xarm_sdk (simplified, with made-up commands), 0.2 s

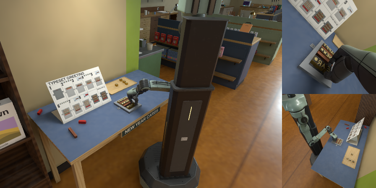R 100 348 38, 16 -14 -98, 77 63 4, 9, tips 19 36 149, 21 75 150, 8 54 76, -14 51 67. Base. Camera -1082 460 835, 85 -12 -51, -11 -99 4
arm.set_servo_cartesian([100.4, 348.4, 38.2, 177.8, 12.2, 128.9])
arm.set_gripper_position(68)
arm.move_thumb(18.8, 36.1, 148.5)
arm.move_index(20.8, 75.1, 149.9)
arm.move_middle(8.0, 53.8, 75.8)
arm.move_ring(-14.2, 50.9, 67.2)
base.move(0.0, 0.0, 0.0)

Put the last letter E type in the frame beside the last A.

arm.set_servo_cartesian([98.8, 350.1, 36.1, 177.8, 12.1, 128.9])
arm.set_gripper_position(0)
arm.move_thumb(21.8, 49.2, 144.5)
arm.move_index(22.8, 62.1, 145.9)
arm.move_middle(7.9, 53.5, 76.5)
arm.move_ring(-14.2, 51.9, 67.2)
base.move(-0.2, -0.1, 0.0)
